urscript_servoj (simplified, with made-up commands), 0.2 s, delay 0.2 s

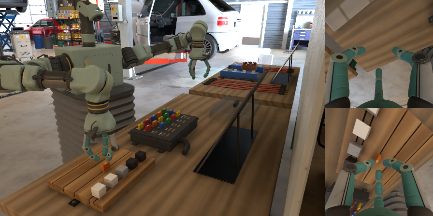R joints 103 46 -102 90 -114 105 -4, 538 -289 933, 0 0 -100, -97 -24 0, 23, tips 0 -20 147, 17 10 146, -17 10 146. L joints 131 78 -109 112 -125 136 -92, 360 441 1041, 0 0 -100, 24 -97 0, 71, tips 0 43 146, 37 -22 146, -37 -22 146. Torso joints 304. Base. Camera 1135 -645 1334, -65 68 -34, 72 69 -1
right: servoj([1.7899, 0.7983, -1.7850, 1.5706, -1.9955, 1.8320, -0.0664])
right: rq_move(214)
right: set_thumb([0.000, -0.020, 0.147])
right: set_index([0.017, 0.010, 0.146])
right: set_middle([-0.017, 0.010, 0.146])
left: servoj([2.2916, 1.3644, -1.8943, 1.9596, -2.1840, 2.3786, -1.6056])
left: rq_move(128)
left: set_thumb([0.000, 0.043, 0.146])
left: set_index([0.037, -0.022, 0.146])
left: set_middle([-0.037, -0.022, 0.146])
set_torso([0.304])
set_base([0.000, 0.000, 0.0000])

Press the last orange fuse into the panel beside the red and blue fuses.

right: servoj([1.7847, 0.7999, -1.7852, 1.5723, -1.9987, 1.8262, -0.0624])
right: set_index([0.016, 0.010, 0.146])
right: set_middle([-0.016, 0.010, 0.146])
left: rq_move(127)
left: set_index([0.038, -0.022, 0.146])
left: set_middle([-0.038, -0.022, 0.146])
set_base([0.000, 0.000, 0.0002])
